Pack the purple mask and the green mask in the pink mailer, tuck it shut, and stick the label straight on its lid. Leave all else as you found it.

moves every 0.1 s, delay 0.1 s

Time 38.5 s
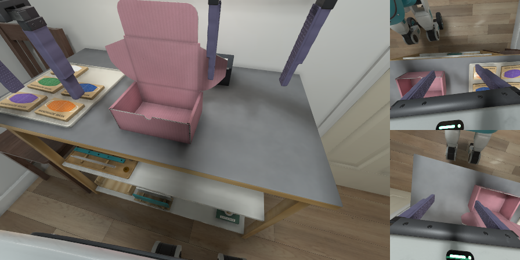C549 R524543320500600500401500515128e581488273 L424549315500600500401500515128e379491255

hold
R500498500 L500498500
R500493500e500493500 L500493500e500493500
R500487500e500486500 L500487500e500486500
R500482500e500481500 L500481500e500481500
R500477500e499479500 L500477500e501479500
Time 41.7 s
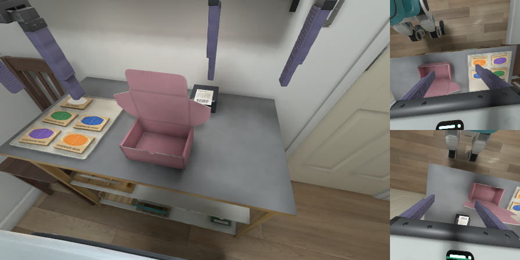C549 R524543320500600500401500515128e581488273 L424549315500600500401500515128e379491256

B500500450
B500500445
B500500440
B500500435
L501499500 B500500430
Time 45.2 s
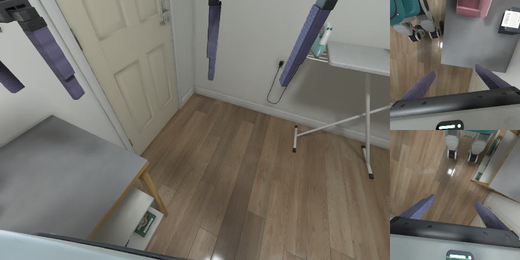C549 R524544320500600500401500515128e581488270 L424549315500600500401500515128e379491252

B439500500
B442500500
B448500500
B457500500
B468500500
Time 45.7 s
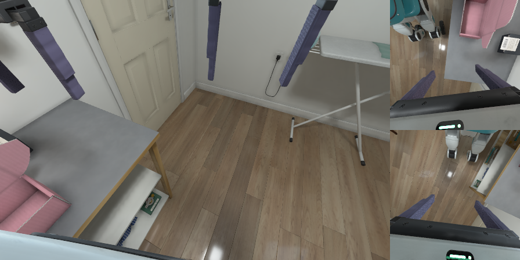C549 R524543320500600500401500515128e581489271 L424549315500600500401500515128e379491253

R500501502 B479500500
B491500500
B499500504
B501500511
B500500520
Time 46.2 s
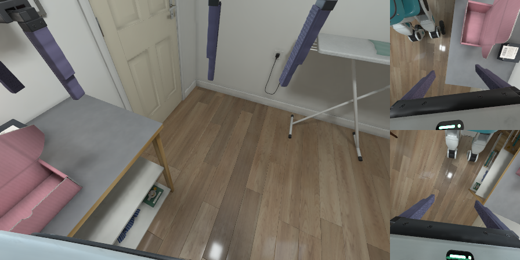C549 R524543320500600501401500515128e581488274 L424549316500600500401500515128e379491256

R499499499 B500500529
L499500499 B500500537
B499500544
L499500500 B499500551
R499500499 B500500557
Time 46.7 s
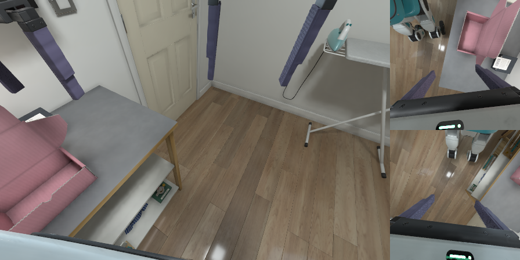C549 R523543320500600500401500515128e581488273 L423549315500600500401500515128e379491255

B500500563
B500500568
R499500500 L500500499 B500500573
B500500576
B500500578
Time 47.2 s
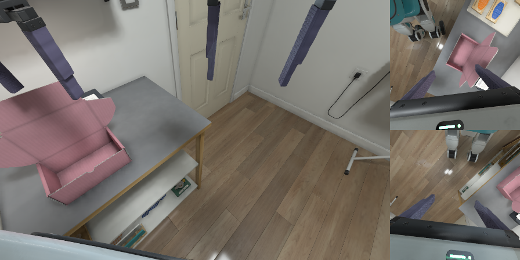C549 R523544320500600500401500515128e581488273 L423549315500600500401500515128e379491255

L499500500 B500500580
B500500581
B500500580
B500500579
B500500577
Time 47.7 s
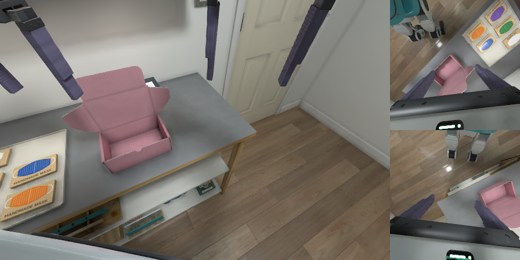C549 R523544320500600500401500515128e581488273 L423549315500600500401500515128e379492255

B500500574
B500500570
L501500500 B500500565
B500500559
B500500553
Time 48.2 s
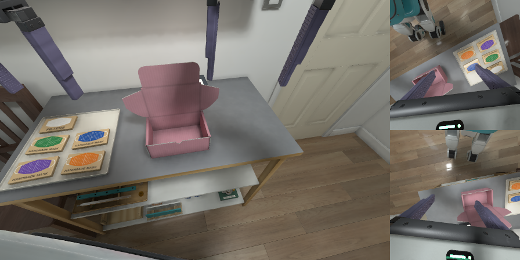C549 R523544320500600500401500515128e581488273 L423549315500600500401500515128e379492255

B500500546
R501500500 B500500539
B500500532
L501500500 B500500523
B500500514
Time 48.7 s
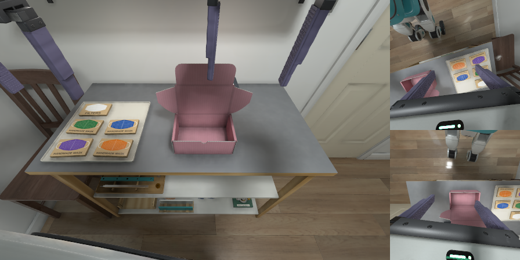C549 R523544320500600500401500515128e581488273 L423549315500600500401500515128e379492255

R501500500 L501500501 B500500506
hold
hold
hold
hold
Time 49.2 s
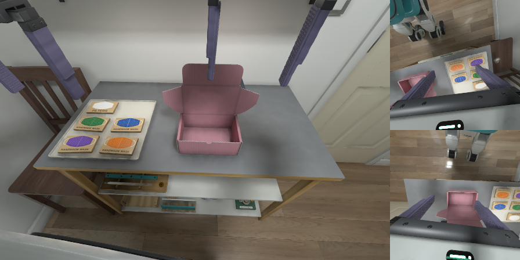C549 R524544320500600500401500515128e581489273 L424549315500600500401500515128e379491256

hold
L500501502501500500500
L498502506502501499500
L497503510504501498500
L495505514506501498500e497503497
L494506519507502498500e496503495
L492507523509503498500e494506496
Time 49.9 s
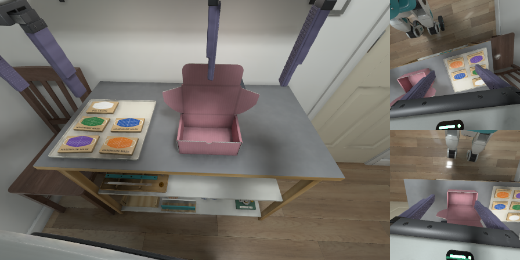C549 R524544320500600500401500515128e581488273 L422550320502600506401501516128e378493255

L490508527511504497500e492509495
L488508530513504497500e492510494
L487508533515505498500e492511494
L485508536516506499500e491513494
L484508538517507500500e490515494
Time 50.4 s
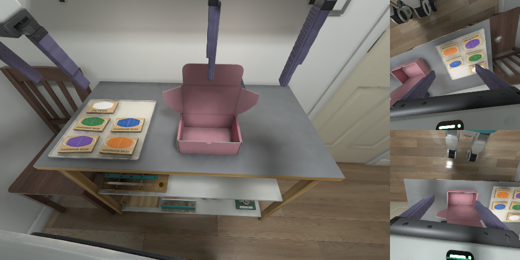C549 R524544320500600500401500515128e581489273 L416555335508596526403502524128e374497252

L483508539519509501500e489517494
L482506540521510503500e489519493
L482504541522511505500e489521494
L481501541524512507500e490521494
L481497540526512510500e491521494
